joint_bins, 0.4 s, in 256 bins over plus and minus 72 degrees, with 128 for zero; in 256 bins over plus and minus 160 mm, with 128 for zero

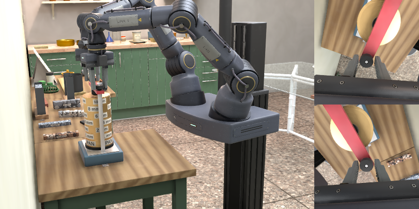R joints -10 28 1 82 -21 75 -37, 504 -185 307, 0 0 -100, 82 -57 0, 36. L joints -22 52 21 58 -32 86 -41, 535 -33 306, 0 0 -100, -100 -10 0, 36. Torso joints 528. Base. Camera 1042 1254 589, -49 -84 -25, -86 51 -2

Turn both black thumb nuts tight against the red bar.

139 128 144 129 121 129 48 82 120 126 111 128 140 125 207 84 128 128 128 128
